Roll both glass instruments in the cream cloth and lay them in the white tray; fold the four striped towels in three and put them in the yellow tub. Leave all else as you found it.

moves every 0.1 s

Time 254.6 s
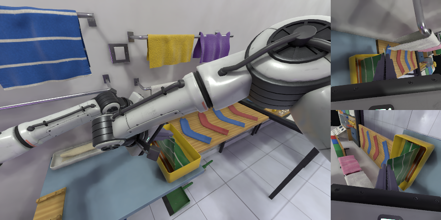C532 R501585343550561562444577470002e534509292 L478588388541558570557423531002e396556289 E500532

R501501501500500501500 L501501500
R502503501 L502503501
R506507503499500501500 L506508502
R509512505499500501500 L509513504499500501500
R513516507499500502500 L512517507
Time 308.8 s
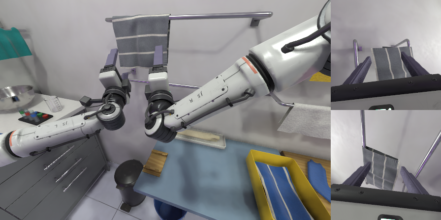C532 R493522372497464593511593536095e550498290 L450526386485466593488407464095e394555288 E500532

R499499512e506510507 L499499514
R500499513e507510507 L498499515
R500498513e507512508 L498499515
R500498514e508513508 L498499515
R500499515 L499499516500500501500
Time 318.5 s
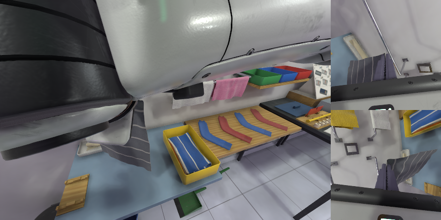C532 R476537324488550586488585448002e556498290 L428537336475548584512415552002e375530269 E500532

B500500454
R499500500 B500500464
B500500474
R499500500 L499500500 B500500485
L498500499
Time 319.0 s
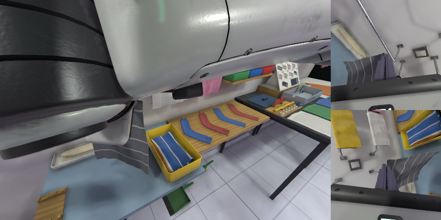C532 R476537324488550586488585448002e555498290 L428537335475548584512415551002e374530269 E500532

hold
R499500499
hold
hold
hold
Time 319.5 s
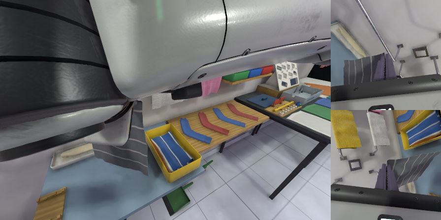C532 R476537324488550586488585448002e555498290 L427537335475548584512415551002e374530268 E500532

hold
hold
hold
hold
hold
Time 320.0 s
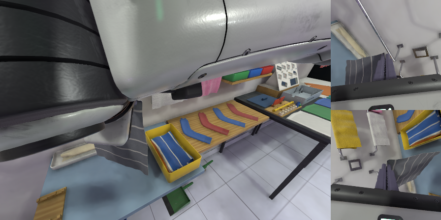C532 R476537324488550586488585448002e555498290 L427537335475548584512415551002e374530268 E500532

hold
hold
hold
hold
hold
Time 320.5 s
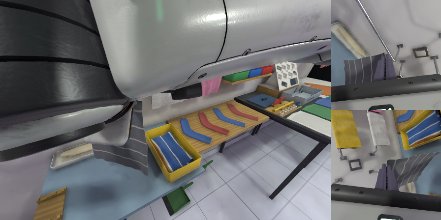C532 R476537324488550586488585448002e555498290 L427537335475548584512415551002e374530268 E500532

hold
hold
hold
hold
hold
hold
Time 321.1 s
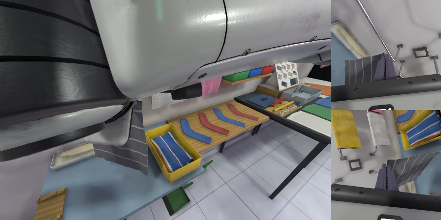C532 R476537324488550586488585448002e555498290 L427537335475548584512415551002e374530268 E500532

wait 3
R501500501 L501500501
R503500501500501500500 L503500502500501500500
R503500501 L504500503
R503499501500501500500 L504500503500501500500
R506499502500502500500 L506500504500502500500
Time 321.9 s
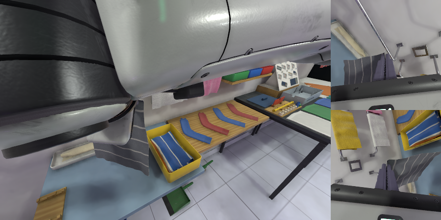C532 R477536325489550586488585449002e556498290 L429537336476548585512415551002e375530270 E500532

R508499504500503500500 L509500506500503500500
R511500505500504500500e504496497 L513500510500504500500
R514500506501505500500e506492494 L516500512501505500500
R515499506501505500500e507489492 L518500513501505500500
R516498507500506500500e506492494 L520500515501506500500
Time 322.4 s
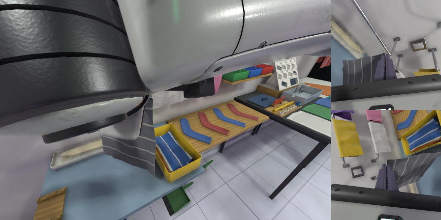C532 R483536327495549587484585451002e559495288 L436537342483547586516415550002e378530274 E500532

R518499508500507500500 L523500517501507500500
R520500509500507499500 L525500520500508499500
R522499510501508499500e507494495 L527500522500509499500
R523499510501509500500e506488490 L528500522501509500500
R522499509500509500500e505491492 L529500522502509500500
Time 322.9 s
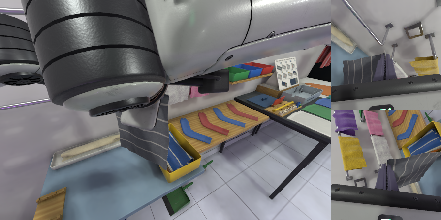C532 R494536333508549587478586454002e562492285 L450537353496547588523415547002e384531280 E500532

R521499509500509500500e504496497 L529499523501509499500
R520500509501509500500e502494495 L528500524501509499500
R520500509501509500500e501491491 L528501523501509500500
R519499508500509499500e501494494 L528500522501510500500
R519499508500509500500e500497497 L528499523501510500500
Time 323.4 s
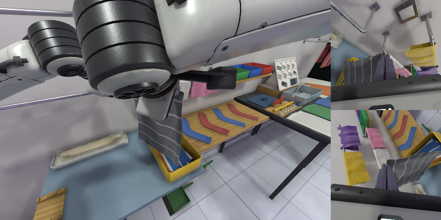C532 R505535337523548585471586459002e564489282 L465537366511546588530414541002e391533287 E500532

R517501509500510500500e496495496 L528500525501510500500
R515501511500511500500e492493494 L527501526500511500500
R512501512500511501500e489497497 L526501527500511500500
R509501513500511501500e489501502 L526502528500511500500
R509502514499511501500e486500501 L527502528500511501500
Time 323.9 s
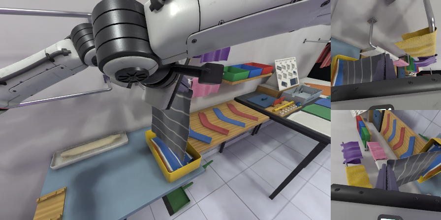C532 R513536344539549578462586466002e559487281 L480537381528547584537414535002e399534292 E500532

R509503515499510501500e485498498 L526502527500511501500
R509503514500510501500e486501500 L526503525500511501500
R511503513500511500500e488505504 L526503522500511500500
R513504512500510500500 L525504518500511500500
R514506510500509501500 L523505515500509501500
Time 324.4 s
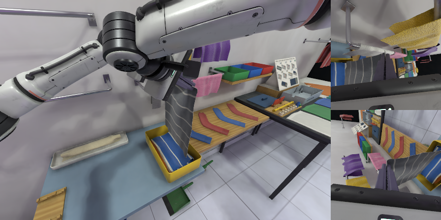C532 R519538351554550568455585473002e553488282 L494539394544548576545415527002e411535298 E500532

R515510508499505502500 L521509512499506502500
R515513507499502502500 L518513509499502502500
R513516506499500502500 L513516506499500502500
R508517505499500502500 L508517504
R504515503499500502500 L503515502500500501500
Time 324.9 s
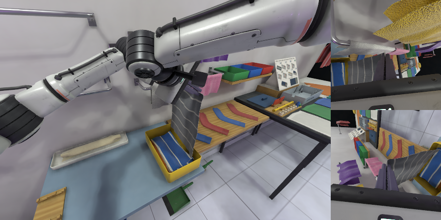C532 R526545355555553564451583474002e557492286 L503546399546551573549417527002e420536300 E500532

R502512501 L502512501500500501500
R501508500 L501508500499500501500
R501505500 L500505500
R500504500500500501500 L500504500
R500504500 L500504500
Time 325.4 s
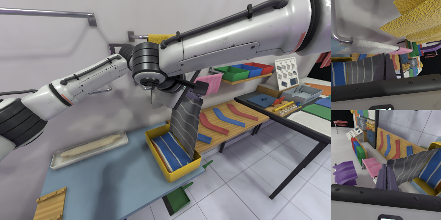C532 R527549355554554564450582473002e558494287 L503551399546552572550418527002e421538301 E500532

R500503500
hold
hold
hold
hold
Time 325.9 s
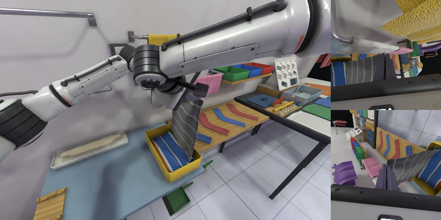C532 R527550355554554564449582473002e558494287 L503552399546552572550418527002e421539301 E500532

hold
hold
hold
hold
hold
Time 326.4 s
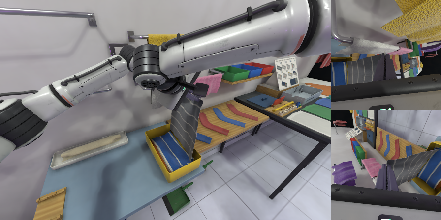C532 R526550355554554564449582473002e558494287 L503551399546552572550418527002e420539301 E500532

hold
hold
hold
hold
hold
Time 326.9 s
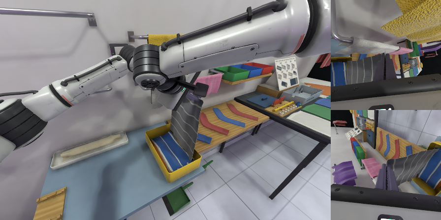C532 R526550355554554564449582473002e558494287 L503551399546552572550418527002e420539301 E500532

hold
hold
hold
L499501500500500501500
R498500500500499500500 L497501499500499501500
R496500500500498500500 L493501498500498500500
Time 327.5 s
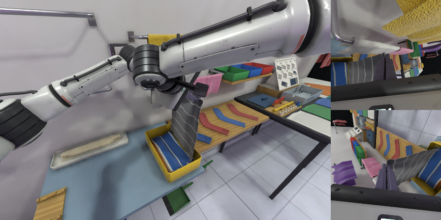C532 R526550355554554564450582473002e558494287 L503552399545552572551418528002e420538301 E500532

R494501499500497500500e498497498 L489503497500497500500
R490503497 L486507495500498501500
R487507494499499501500 L484511493
R485513493 L485514492499500501500
R484517492499500501500 L486516493499500502500
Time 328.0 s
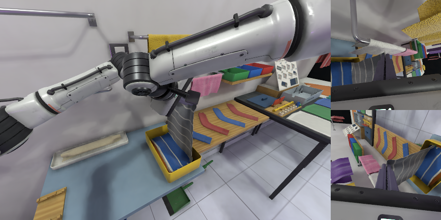C532 R520554353551555566450581470002e555495288 L495557395542553574551419529002e413541299 E500532

R485517492499500502500 L487516493
R486516492499501502500 L487516493499501501500
R487516493 L488516494499501501500e486505494
R487516493499501501500 L488517495499501502500e487504494
R488517493499501502500 L489517494e489505495
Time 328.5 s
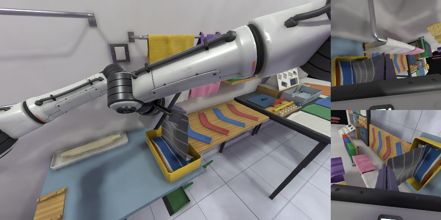C532 R513563349551557564448580470002e548499290 L488565392541555573553421530002e405545295 E500532

R487517493 L489517494499501501500
R487517494500501502500 L488516494499501502500
R486517493499501502500 L487518493499501502500
R487517493 L488517494499501501500
R487516493499500502500e487507500 L489516494499501501500
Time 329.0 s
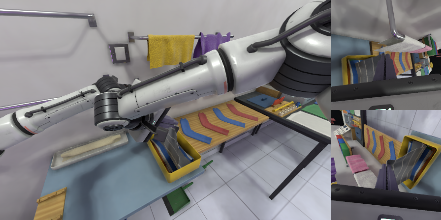C532 R506572345550560562445578470002e541504292 L482575389541557571555422530002e399549292 E500532

R489513494 L491513495499501502500
R492510496500501501500 L492510496
R495507497499501501500 L496507497
R498503499 L497504499
R499501500
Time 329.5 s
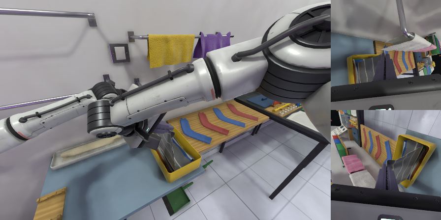C532 R502577343550561561443577469002e537506292 L478579387541558570557424530002e395551290 E500532

L500500500
hold
hold
hold
hold
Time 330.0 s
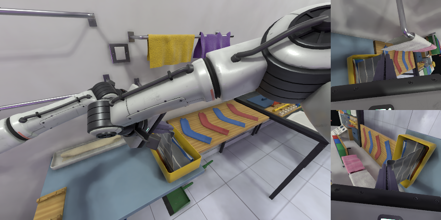C532 R502577343550561561443577469002e537507292 L478579387541558570557424530002e395551290 E500532

hold
hold
hold
hold
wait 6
R501501500 L501501500
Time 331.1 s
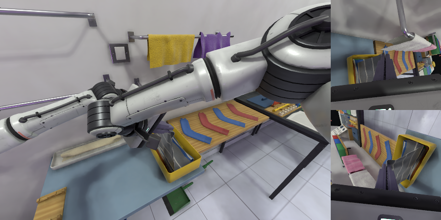C532 R502577343550561561443577469002e537507292 L478579387541558570557424530002e395551290 E500532

R502503501 L502503501
R505508503500500501500 L505507503499500501500
R508513505 L508511505
R512517507500500502500 L512515507499500501500
R514518507 L514518508499500501500
